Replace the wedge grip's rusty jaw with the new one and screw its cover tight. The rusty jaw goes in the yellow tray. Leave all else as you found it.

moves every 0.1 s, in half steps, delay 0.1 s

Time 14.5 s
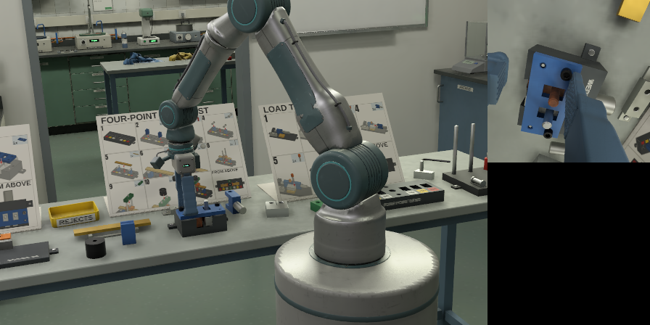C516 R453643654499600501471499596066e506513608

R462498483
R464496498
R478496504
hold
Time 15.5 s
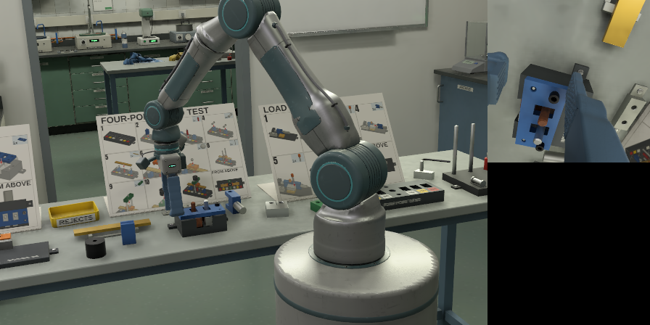C516 R445643653500600500471500596066e502516609

hold
hold
R538496512
R568496516
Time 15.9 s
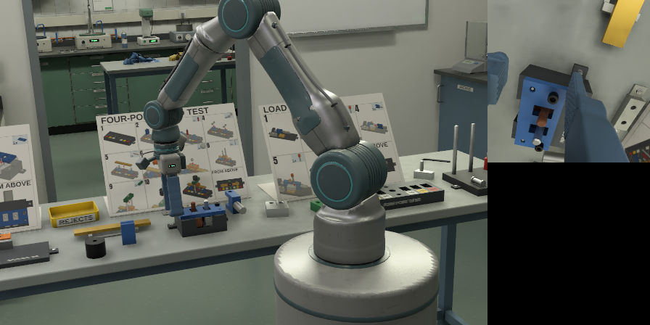C516 R445643653500600500471500596066e502516609

R555498498
R516500472
R482500469
R470500474
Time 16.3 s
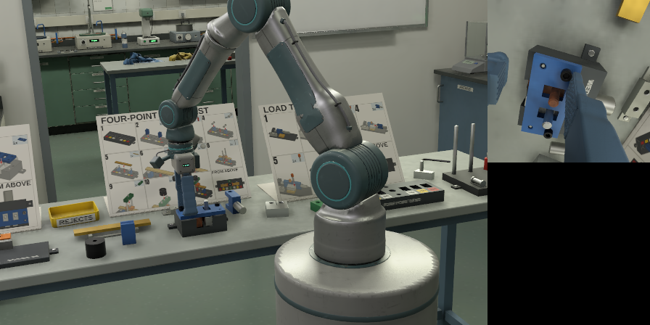C516 R452643654500600501471499596066e506513608

R462498486
R470496501
R512496516
R554498523499500502500
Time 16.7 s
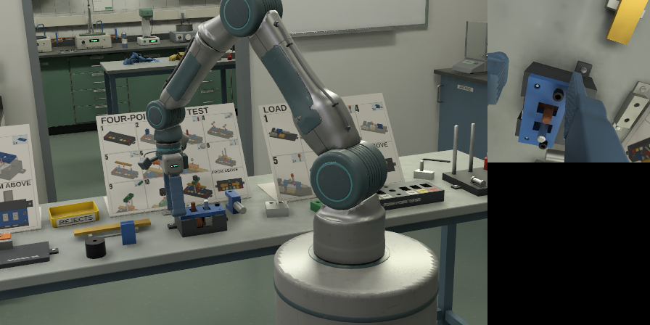C516 R446642653501600501471499596066e503515608

R551500502
R515502473
R481500467
R468500472
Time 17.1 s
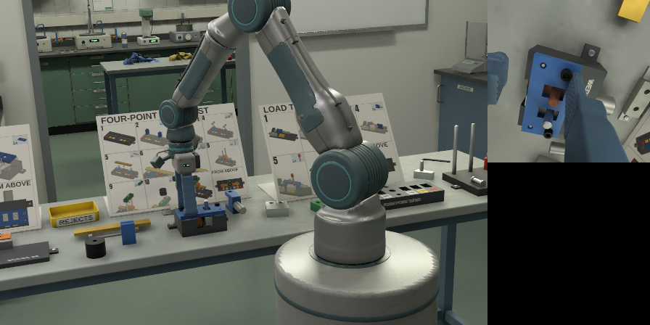C516 R452643654499600501471499596066e507513608

R462498486
R470496501
R513496519
R556498524
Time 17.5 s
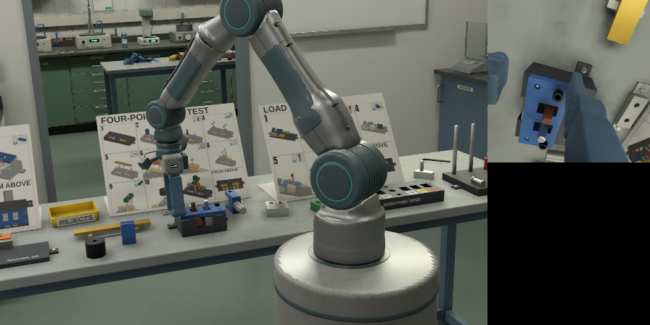C516 R446642653500600501471499596066e503515608

R550498501
R514500472
R481502467
R470502474
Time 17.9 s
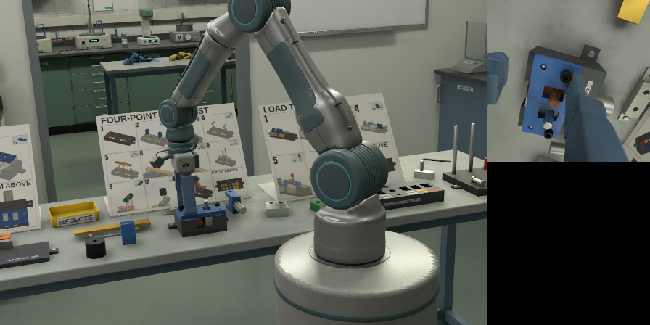C516 R452642654499600501471498596066e507513608

R466498487
R467496501
R478496507
hold
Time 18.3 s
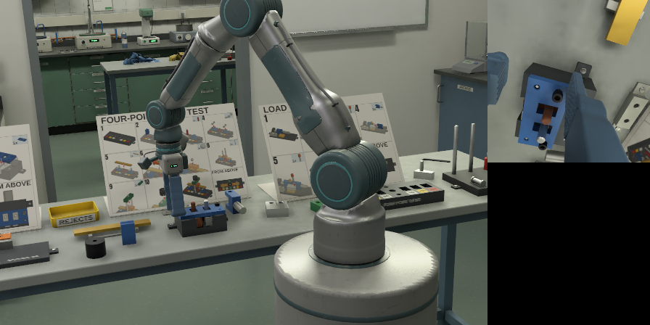C516 R445642653500600501471499596066e503515608

hold
hold
R524496505
R552496513
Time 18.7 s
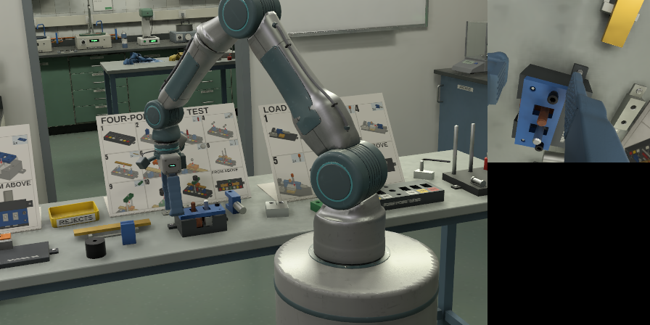C516 R445643653500600500471500596066e502516609

R578496520
R592498525
R598498527
R597496526
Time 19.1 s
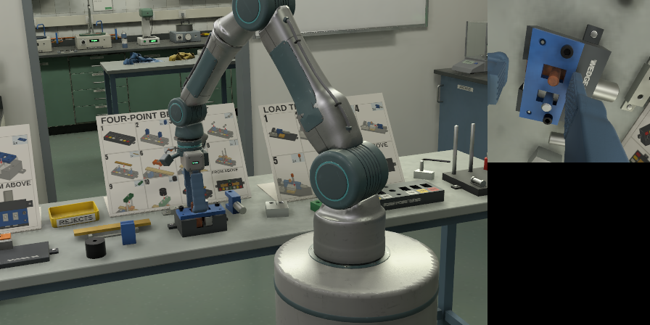C516 R461643658500600500471500596066e509512610

R581496520
R560498513
R533502492
R512502471
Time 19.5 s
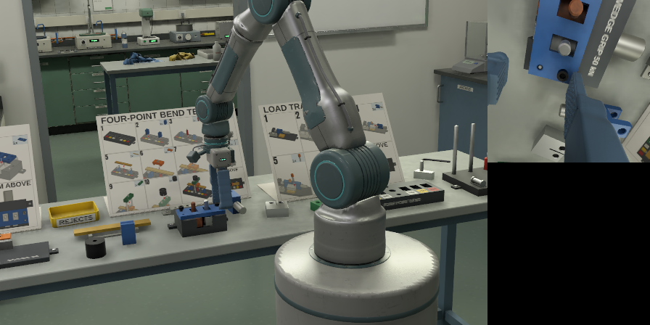C516 R476642662499600500471500596066e518509611

R498502466
R493504462
R485502463
R477502469
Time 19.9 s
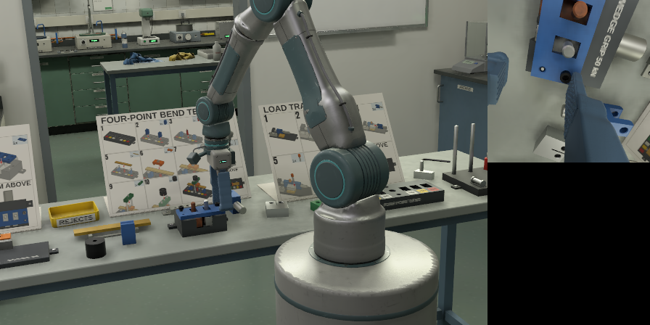C516 R475643661499600503472496596066e518508608

R469498484
R474496499
R514496515
R551498523
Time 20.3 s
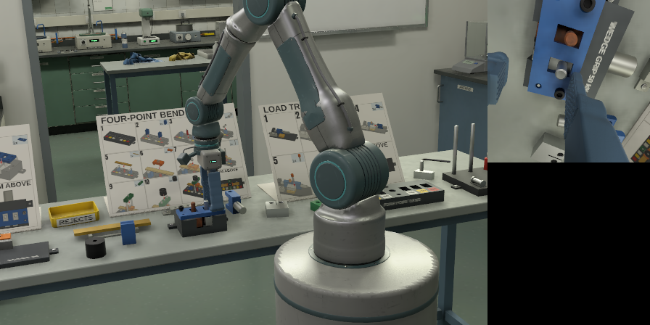C516 R470642660500600502471499596066e515509609

R548502502
R514502475
R482500469
R468500470
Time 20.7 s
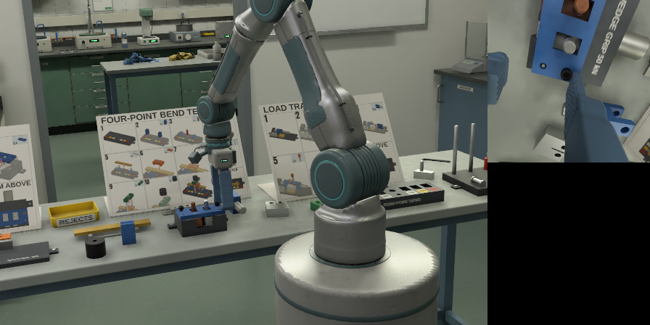C516 R476643661499600502471498596066e518509610

R462498483
R470496498
R514496515
R554498523
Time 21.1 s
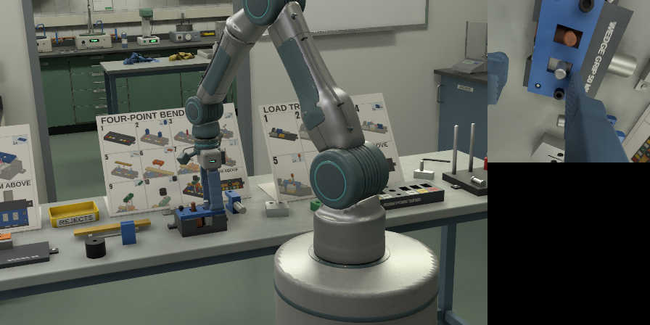C516 R469642660500600501471499596066e515510610

R548500502
R514502472
R481500467
R468500470
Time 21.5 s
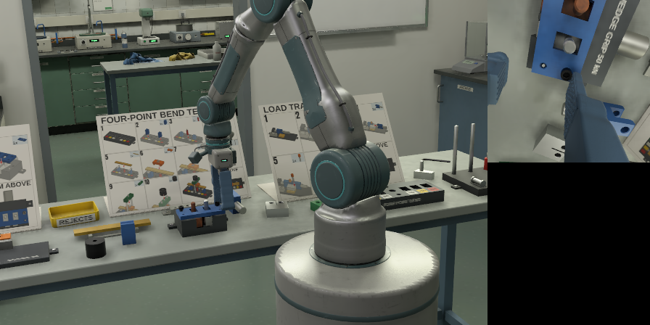C516 R476643661499600502471498596066e518508610

R462498483
R470496498
R514496515
R554498523
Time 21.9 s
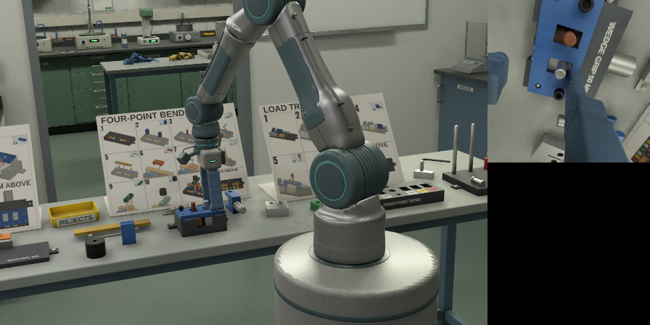C516 R471642661501600501471499596066e515510610

R548500502
R515502473
R481502467
R468500470
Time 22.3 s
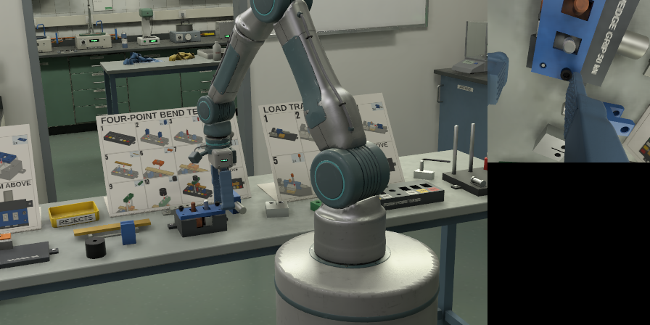C516 R476642661499600502471498596066e518508610

R462498483
R466498497
R476498503
R490498505
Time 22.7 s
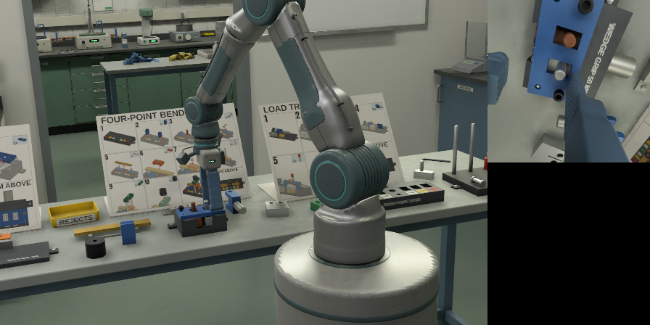C516 R469642660500600501471499596066e515510610

hold
hold
R538498512
R568498519
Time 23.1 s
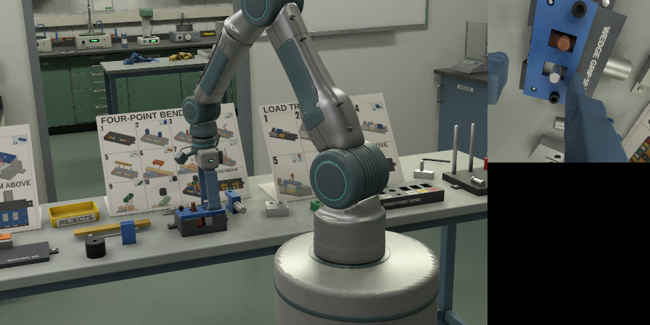C516 R468642661500600500471500596066e514511610

R555498500
R515502473
R482502469
R468500472
